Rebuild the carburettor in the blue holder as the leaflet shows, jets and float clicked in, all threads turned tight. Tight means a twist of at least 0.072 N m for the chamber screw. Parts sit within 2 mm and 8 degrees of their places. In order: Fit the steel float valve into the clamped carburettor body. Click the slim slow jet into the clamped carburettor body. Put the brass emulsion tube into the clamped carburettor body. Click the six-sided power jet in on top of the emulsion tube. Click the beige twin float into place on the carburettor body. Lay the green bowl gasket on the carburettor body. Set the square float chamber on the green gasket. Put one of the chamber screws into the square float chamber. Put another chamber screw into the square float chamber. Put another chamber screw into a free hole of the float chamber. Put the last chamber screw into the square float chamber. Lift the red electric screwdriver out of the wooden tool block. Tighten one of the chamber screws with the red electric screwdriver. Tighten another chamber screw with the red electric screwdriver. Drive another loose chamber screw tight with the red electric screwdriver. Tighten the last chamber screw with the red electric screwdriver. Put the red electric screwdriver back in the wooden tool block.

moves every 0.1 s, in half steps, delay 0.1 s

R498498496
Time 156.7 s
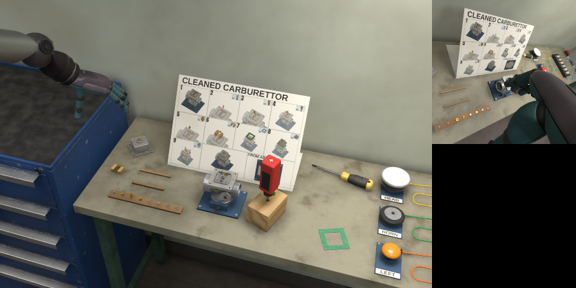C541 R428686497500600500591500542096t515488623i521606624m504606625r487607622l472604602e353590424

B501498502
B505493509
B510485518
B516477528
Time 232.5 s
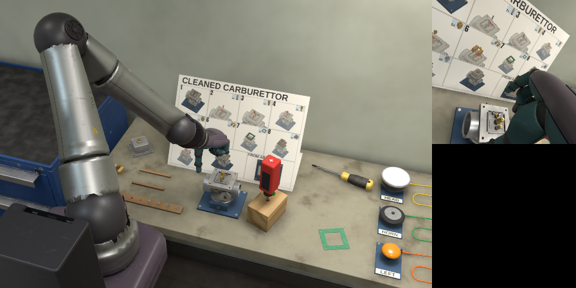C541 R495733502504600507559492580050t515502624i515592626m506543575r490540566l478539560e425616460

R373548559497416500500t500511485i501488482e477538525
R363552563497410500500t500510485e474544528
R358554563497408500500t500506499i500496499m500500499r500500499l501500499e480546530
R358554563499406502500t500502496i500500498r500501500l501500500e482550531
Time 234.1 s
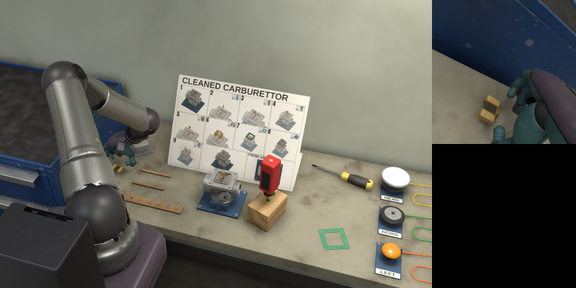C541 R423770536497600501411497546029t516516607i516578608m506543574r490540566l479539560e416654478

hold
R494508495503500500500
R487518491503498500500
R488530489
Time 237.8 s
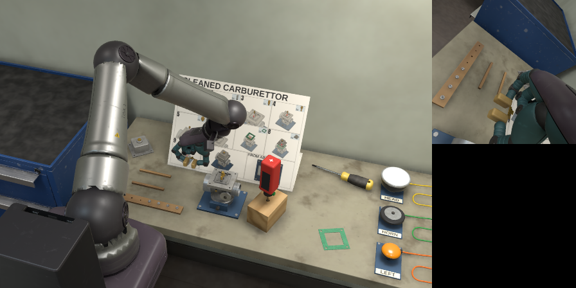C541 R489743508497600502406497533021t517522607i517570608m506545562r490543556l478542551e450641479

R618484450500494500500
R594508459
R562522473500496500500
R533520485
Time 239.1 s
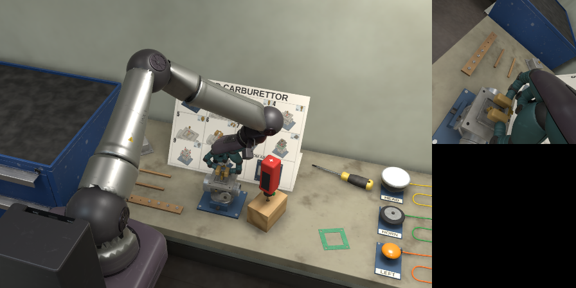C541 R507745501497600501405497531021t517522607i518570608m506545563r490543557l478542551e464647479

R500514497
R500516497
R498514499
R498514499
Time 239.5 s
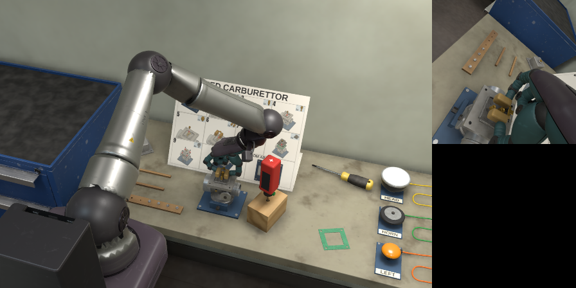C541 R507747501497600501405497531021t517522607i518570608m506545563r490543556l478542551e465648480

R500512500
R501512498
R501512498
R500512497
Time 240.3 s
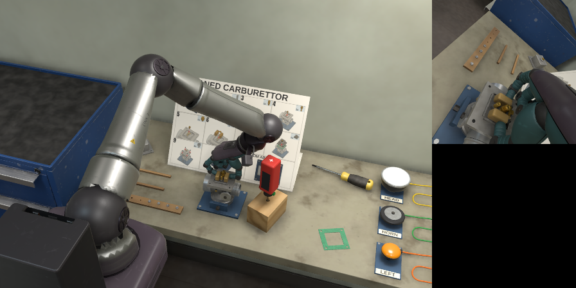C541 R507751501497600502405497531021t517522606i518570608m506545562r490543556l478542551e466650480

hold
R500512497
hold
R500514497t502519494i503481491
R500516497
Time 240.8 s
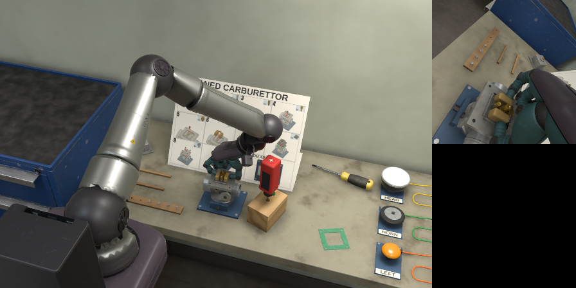C541 R507751501497600502405497531021t517522606i518570608m506545562r490543556l478542551e466650480

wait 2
R500518497
R500520497
R500522497
hold
R498522496
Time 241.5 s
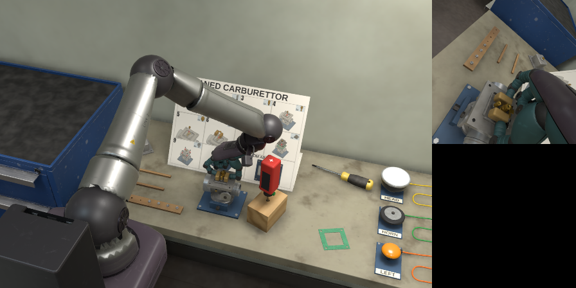C541 R507751501498600502405497531021t518522605i519571607m506545562r490543556l478542551e466651480

hold
hold
R498524496
R498526496
R500528497
R498530496
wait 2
R498520496t500509498i500489497
R498512496t501500500i500499500
R500504497t500498500i500502500
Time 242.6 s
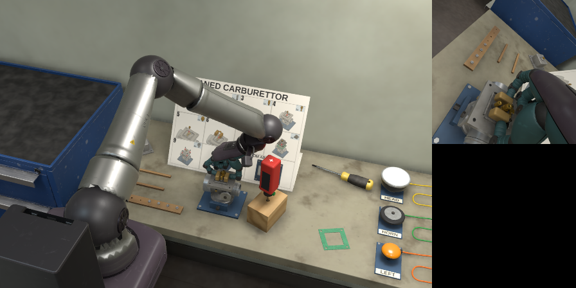C541 R507751501498600502405498531021t517522605i518572606m506545562r490543556l478542551e466651480

R500496497t498496501i500503501
R498492496500500500500t498496501
R498490496t500496500
R500484497
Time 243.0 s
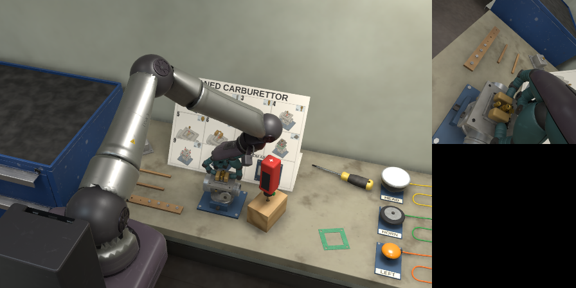C541 R507751501498600501405498531025t516519606i518574607m506545562r490543556l478542551e465650480

R500476497t501499500i500501500m500499504r500498503l500498502
R500468497t500499500i499501500m500498507r500497504l500499503
R500466497i498501501m500498507r500500505l501498506
R500474497t499499501i498501501m500500506r500499504l500500504
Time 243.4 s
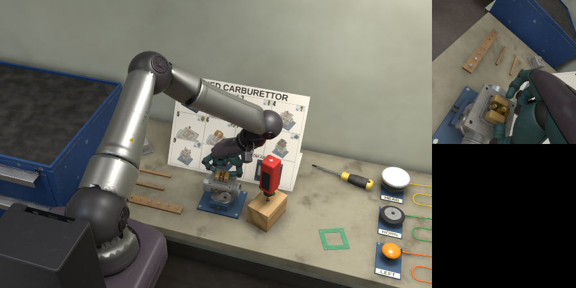C541 R507747501498600502405498531025t517519606i517575607m506543569r490541560l478540555e464647480

Rm500500505r500500502l500500502
R500494497r500500502l500500502
Rt500499500m500500502r500500502
Rr500500502
Rr500500502l500500501
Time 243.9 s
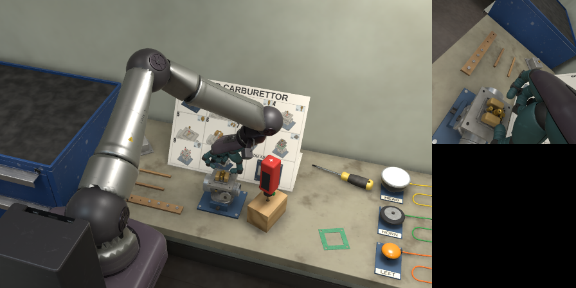C541 R507745501498600501405498531027t516517607i516576608m506543574r490541564l478540558e464646479

R500500497500498503500t501512500i501488500r500500502l501499501
R501500496501496508500
R500500493503496510500i501488500
R499500492t501504500
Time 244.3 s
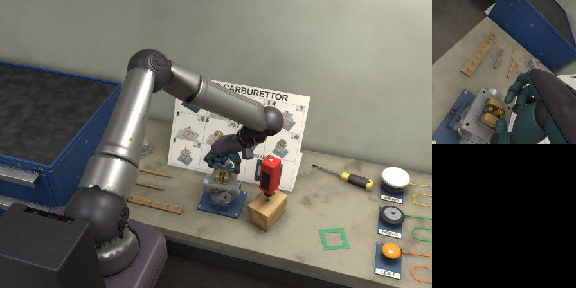C541 R507745501495600502405495530010t517528607i517564608m506543574r490541566l479539559e466647479

hold
R496500495i501498499
Rt500502497i502492496m500500498r500500498l500500499
Rt500503499i500499499m500501500r500499500l500500501
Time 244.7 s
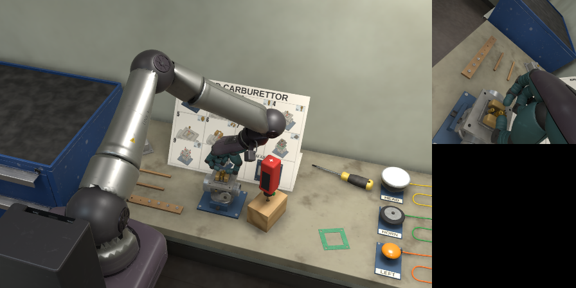C541 R506745500494600503405493529005t518531606i519559607m506543574r490541565l479539559e466647479

R500502497t500506498i500495498m500500499r500500499l500500499
R500506497t500501501i499503502m500500501r500500501l500500501
R500508497m500500501
R501510498
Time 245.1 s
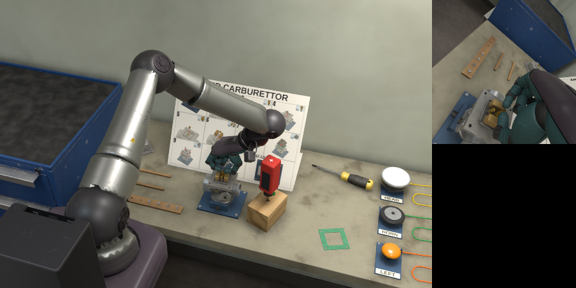C541 R506746500494600503405493529002t518534606i518559607m506543574r490540566l479539560e466647479

R501510498
R501510498i500501500
R500510497
R500512497
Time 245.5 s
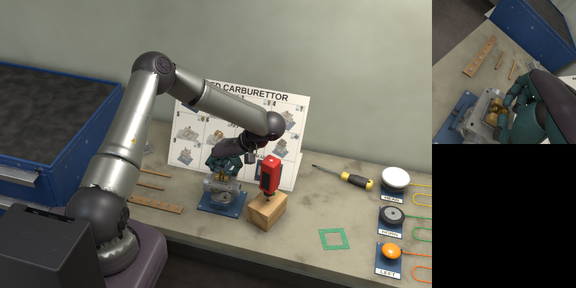C541 R507747500494600503405493529003t518534605i518560608m506544574r490540566l479539560e467648479

R498514499
R498518499t500500502
R498520499
Rt500499502
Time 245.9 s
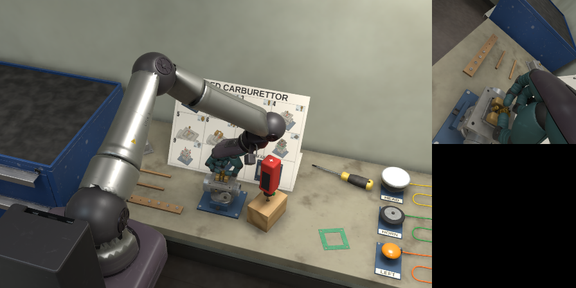C541 R507748500494600503405493529003t518534604i518561607m506544574r490540566l479539560e467649479

Rt500502501i500498500m500500499r500500499l500500499
Rt500504500i500496499m500500497r500500497l501500497
Rt501505500i501495499
Rm500500497r500500497l501501497
Rm500500497r500500497l501500497
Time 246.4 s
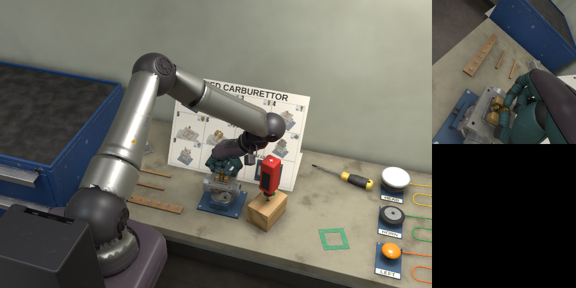C541 R506748500494600503405493529000t518537603i519559605m506544571r490540563l479539557e467649479

Rt500501502l500500498
R498508496t499495506i498503505m500499500r499500500l501500500
R498502496t496482513i497515511m500500503r500500502l500500503
R500498497t499475515i496527514m500500505
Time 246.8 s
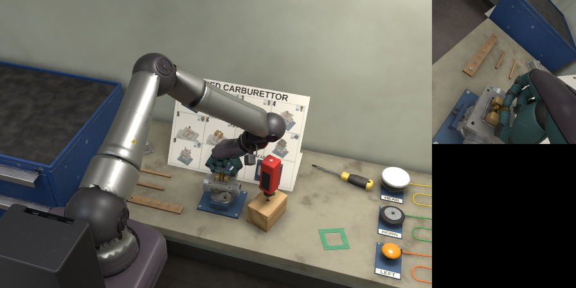C541 R506748500493600503405493529000t518538604i519558606m506543570r490540561l479539555e467648479

R500496497t499471513i497530512r500500502l500500503
R501492491t498467509i497530508r500500502e493500503
R502486480498504499500t498466507i499513502r500500502
R510488445498514499500t497465504i500500501r500500502l500500501
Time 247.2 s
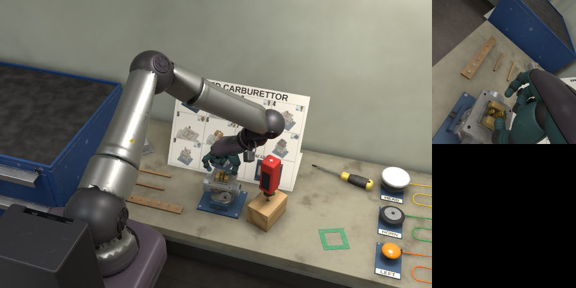C541 R505744500494600503405493529029t516523615i515590620m506544574r490540564l479539559e465647479

R514498409499526502500t497477500i500496500
R520502381500534500500t498503501i500496500
R525510367498538499500t501511501
R533520366500540497500t502511501
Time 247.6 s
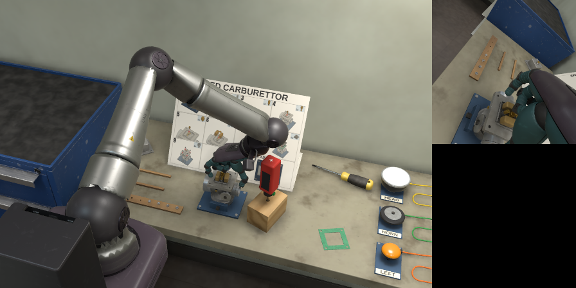C541 R508744487494600503409494542052t513499619i515587620m506544574r490540566l479539560e468643477

R543526368498540496500t500506500
R556530372498542499500
R565532379497540498500
R580536390497540498500e597542469
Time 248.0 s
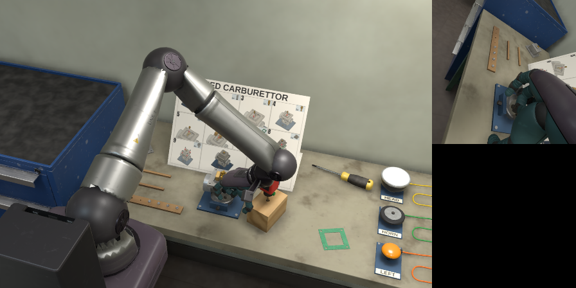C541 R515748466496600503421495561043t513507620i515587620m506544574r490540566l479539560e480645474

R590540402497540498500t502500500e597548464
R605542420497540498500e599554458
R616542438498542499500e596552453
R625542460498540496500
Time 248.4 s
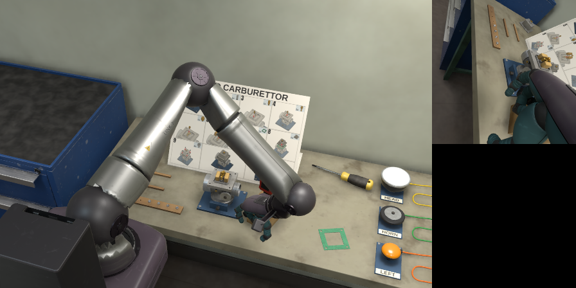C541 R530755451498600502436497577043t515507620i515587620m506544574r490540566l479539560e495652467

R628542479498540496500
R630540501497540498500
R630538518498542499500
R630534535498542499500
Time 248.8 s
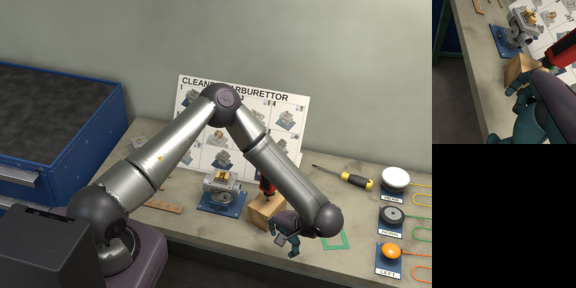C541 R551762448499600501455499589043t515507620i515587620m506544574r490540566l479539560e507661459

R626532547498542496500
R623528559498540496500
R617526567498540496500
R604520568500536497500
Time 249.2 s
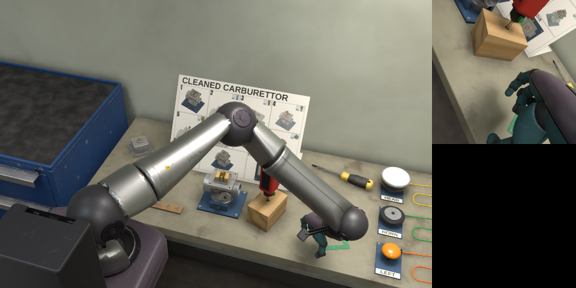C541 R571767455499600499477500597043t515507620i515587620m506544574r490540566l479539560e514668453

R586516562500532497500
R554508544500522497500
hold
R507498510
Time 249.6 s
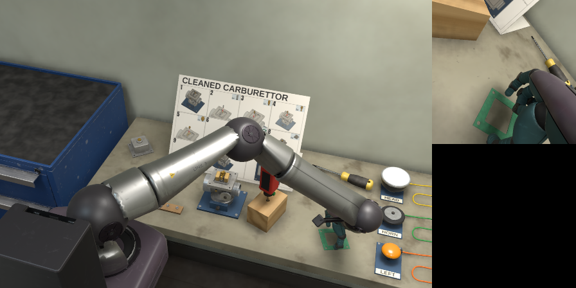C541 R585770463499600499493501600043t515507620i515587620m506544574r490540566l479539560e516673451

hold
R499498502
hold
R499500502
R500506500
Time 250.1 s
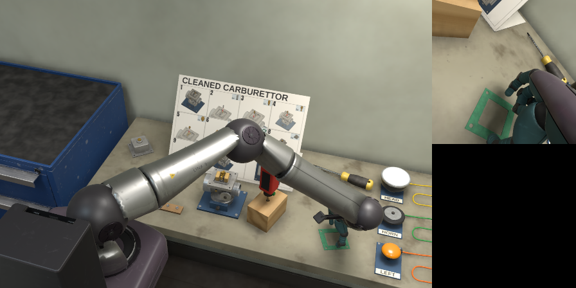C541 R586770464500600499494501600043t515507620i515587620m506544574r490540566l479539560e516673451

R502512501
R500518500
R498520499
R498518499
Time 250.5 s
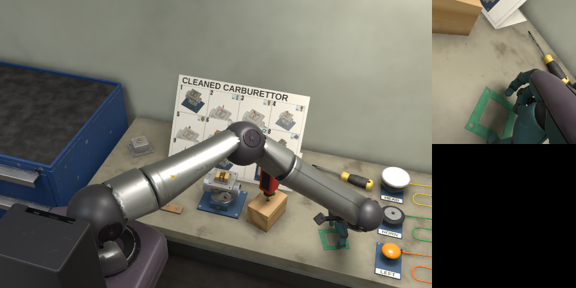C541 R586773464500600498494502600043t515507620i515587620m506544574r490540566l479539560e517675450

R498512499
hold
Rt500499499
Ri500501500
hold
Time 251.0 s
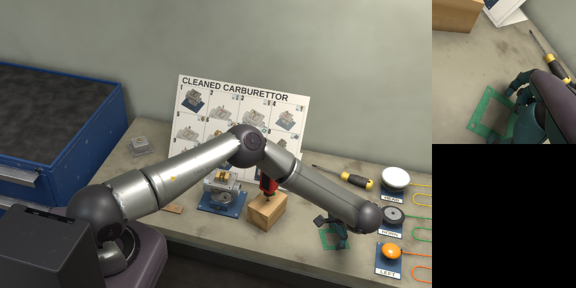C541 R586774465500600499494501600043t515506619i515586620m506544574r490540566l479539560e517676450

hold
Rt500503497i500499498
Rt500505500i500496500m500500499r500500499l500500499
R498504496t500507500i500493500m500500497r500500497l500500497
R498504496t500506500i500493500l501500497
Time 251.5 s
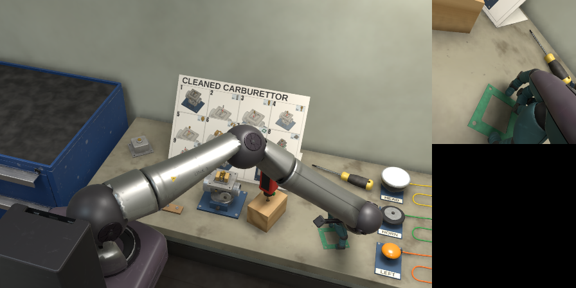C541 R586774465500600499494501600039t515511618i515585619m506544573r490540565l479539558e517676449

Rm500500497r500500497
Rm500500497r500500497l501500498
Rm500500497l500500498
Rm500500497r500500497l500500498
hold
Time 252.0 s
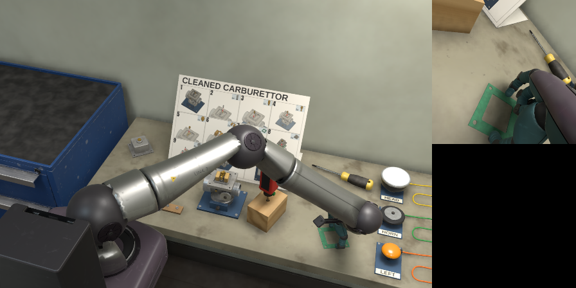C541 R586774465500600499494501600039t515511618i515585619m506544568r491540560l479539555e517677449

R498500496m500500497r499501498l500501498
R498494496
R498490496
R493480493m500501499r500501499l500501499
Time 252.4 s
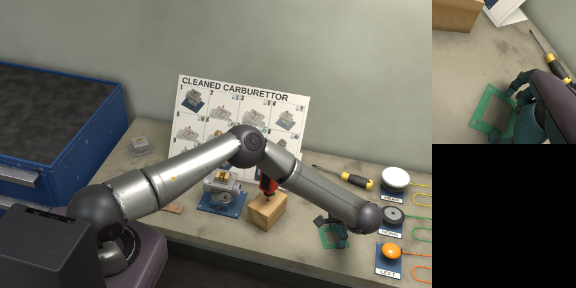C541 R586774465500600499494501600039t515510618i515584619m506544565r490541558l479540553e517676450

R484468488
R464458474500504500500
R436456456500506500500
R409458441500510500500
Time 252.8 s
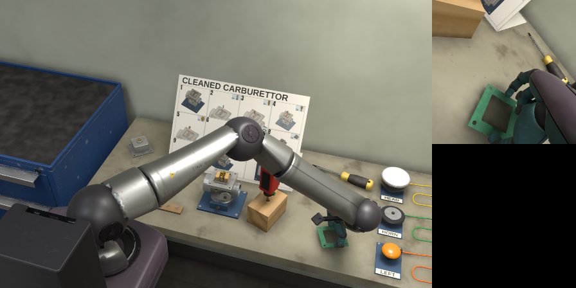C541 R582768461500600499495501600039t515510618i515584619m506545564r490541558l478541552e515670453

R389460432500510500500
R378460436500512500500e449428540
R371460443499512502500e441428541
R367458455499512502500e437432539
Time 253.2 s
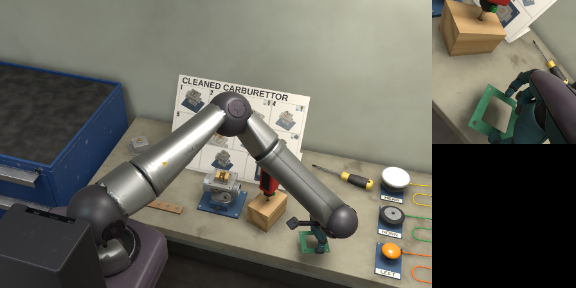C541 R564762451501600499502501600039t515510618i515584619m506545564r490541558l478541552e507657459

R364456466499512502500e433428535
R362454482499512502500e428430532
R362454499499512502500e415426532
R366452521499512502500e402426533
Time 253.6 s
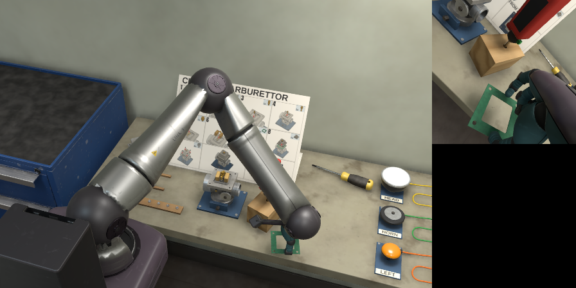C541 R543755448501600499509501600039t515510618i515584619m506545564r490541558l478541552e495646465

R372452541500512500500e389424531
R381452562500512500500e378424525
R393454580502512501500e368426518
R406458595500512503500
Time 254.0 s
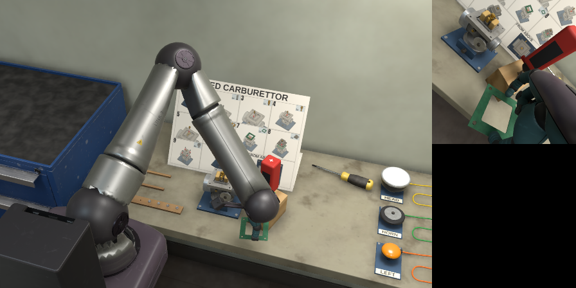C541 R523748456501600499515501599039t515510618i515584619m506545564r490541558l478541552e477633469

R420460607500512503500
R433464620499512502500
R444468628500512500500
R455472633500512500500
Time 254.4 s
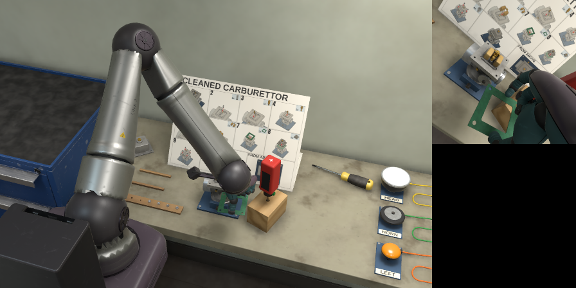C541 R512742475500600498522502598039t515510618i515584619m506545564r490541558l478541552e456624469

R465476633501512498500e418478490
R475484623501512498500e438492497
R485496603501510498500e458506507
R492504573e476512510
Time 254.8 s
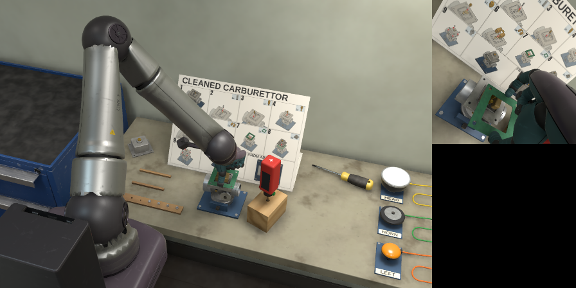C541 R507739495500600498528502596039t515510618i515584619m506545564r490541558l478541552e445621467

R496506539502504501500
hold
hold
hold
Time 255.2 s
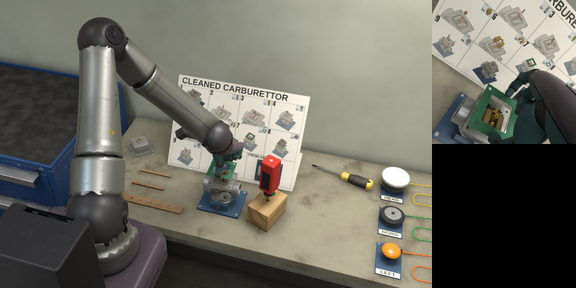C541 R506740500500600499530501595039t515510618i515584619m506545564r490541558l478541552e444622468

R505508494503502502500
R509516491505502504500
R510528490505502504500
R505534494
R502534497
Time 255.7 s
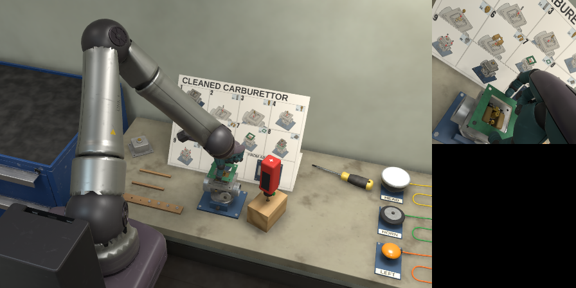C541 R507743499498600501531500595039t515510618i515584619m506545564r490541558l478541552e447625471

R500530497
R501522498
R500516497
R501510498
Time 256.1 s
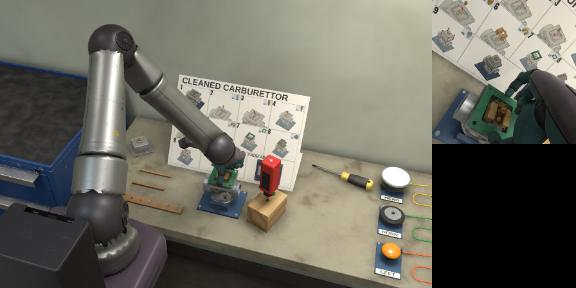C541 R507748499498600501531500595039t515510618i515584619m506545564r490541558l478541552e448629473

hold
hold
Rr500501500
hold
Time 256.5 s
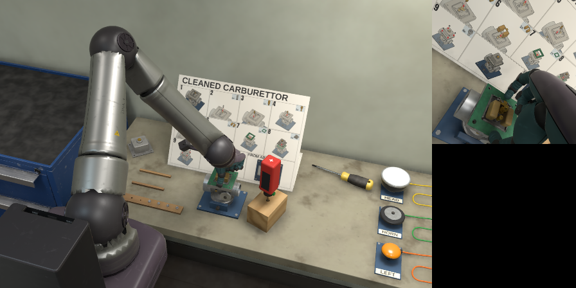C541 R507749499498600501531500595036t515511618i515579619m506545564r490542558l478541552e448629473

hold
Rt500503500i500501500m500500501
R501496498t500500503i500504503m500499504r500499502l500500502
R501478498t500496504i500507504m500498508r500498506l501498506
R494462501t501494504i500507504m500499508r500499505l500499504
R462460512500492500500t500496503i500507503e469462475
R425468525500484500500t500498501i500503501r500500502l500500502e446468476
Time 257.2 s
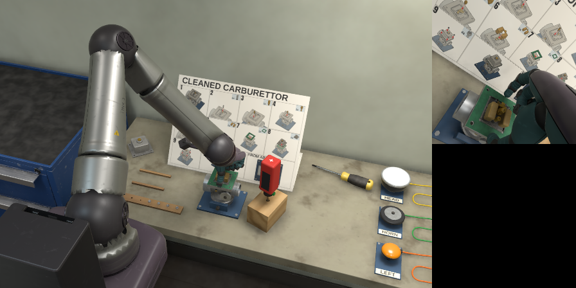C541 R507745500498600501531499595044t516506622i515587623m506543573r490540563l478540557e447625471

R392486543500476500500r500500502l501499503e431480482
R377500557500472500500r500500502e428490487
R375510567500472500500r500500502e430500491
R376516573500470500500
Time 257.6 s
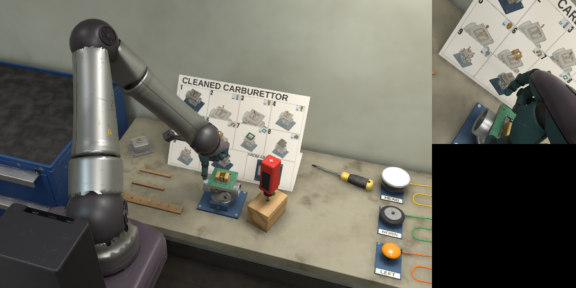C541 R491743507498600501519500598046t515505623i515589624m506543574r490540565l479539560e436623468

R379520578501470498500
R383520583501470498500
R388522589501470498500e455524507
R390524593501470498500e462530512
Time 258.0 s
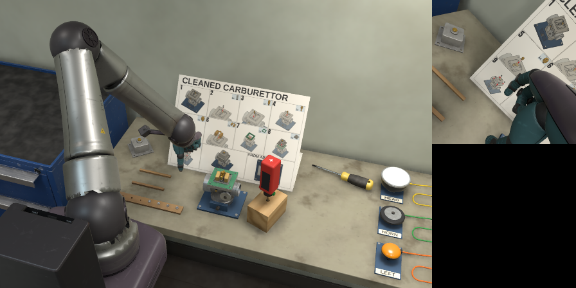C541 R472746520499600501502500600046t515505623i515589624m506543574r490540566l479539560e427625468

R396526600500470500500e468538517
R400528603501472498500
R407530608501472498500
R413532610501472498500
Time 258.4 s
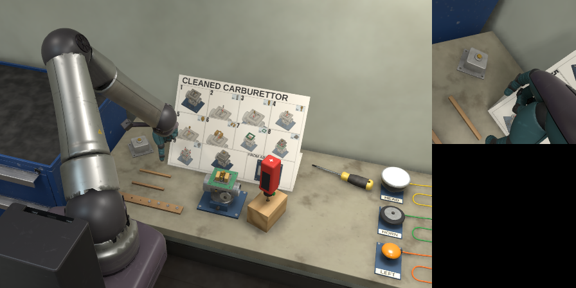C541 R455751536499600500486500599046t515505623i515589624m506543574r490540566l479539560e423632471

R421536613503470500500
R427544610503470500500e501584540
R442552597503474500500e501592540
R458554578503478500500
